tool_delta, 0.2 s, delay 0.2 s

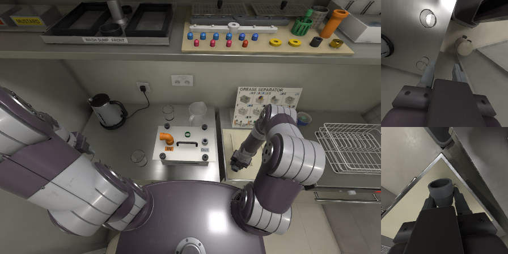R 273 859 301, 0 100 0, -84 0 55, 44. L -393 542 215, 0 100 1, 13 1 -99, 44. Base. Camera 904, 0 83 55, 100 0 0

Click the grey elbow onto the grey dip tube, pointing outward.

R502514448500500533490 L499501500500500500500 B500500500
